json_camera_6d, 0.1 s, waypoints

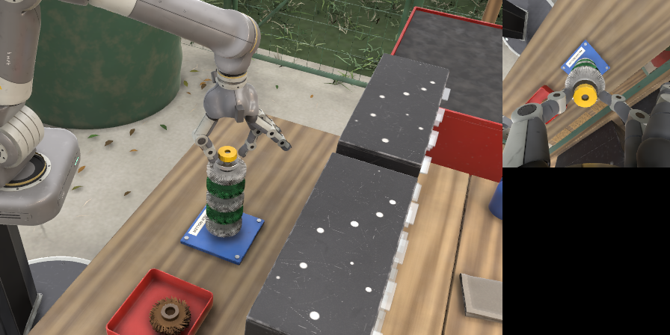R -50 -37 1213, -6 77 64, 94 -17 29, 47, tips 0 -36 175, 30 124 157, 0 33 178, -30 124 157. Camera 1012, 7 -77 -64
{"arm": {"position": [-0.050, -0.037, 1.213], "rotation": [-0.328, -0.621, 0.711, 0.942, -0.166, 0.290], "gripper": 0.047, "thumb": [0.000, -0.036, 0.175], "index": [0.030, 0.124, 0.157], "middle": [0.000, 0.033, 0.178], "ring": [-0.030, 0.124, 0.157]}}

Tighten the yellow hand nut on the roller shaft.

{"arm": {"position": [-0.050, -0.038, 1.213], "rotation": [-0.684, -0.497, 0.534, 0.727, -0.401, 0.558], "gripper": 0.047, "thumb": [0.000, -0.037, 0.175], "index": [0.030, 0.123, 0.159], "middle": [0.000, 0.033, 0.178], "ring": [-0.030, 0.124, 0.157]}}
